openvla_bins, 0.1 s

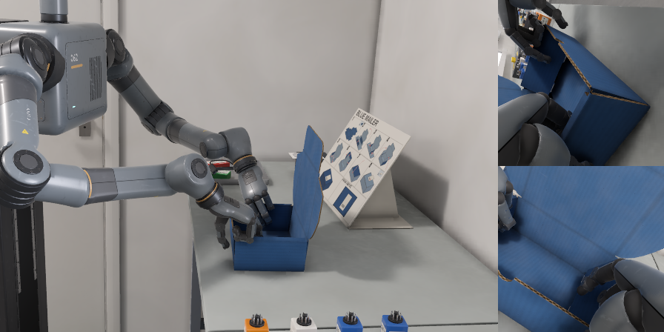R -25 177 1386, 0 91 42, 100 -4 9, 34, tips 21 20 123, 28 97 124, 6 44 72, -13 40 66. L 39 139 1606, 42 83 36, -11 -35 93, 11, tips 17 -35 123, 25 -62 124, 6 -62 124, -13 -41 60. Base. Camera 600, 5 -96 -27

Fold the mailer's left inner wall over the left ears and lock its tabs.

128 128 128 128 128 128 91 128 128 128 128 128 128 128 128 128 128 128 128 126 134 133 129 125 133 0 128 128 128 128 128 128 128 128 128 128 128 128 128 128 128
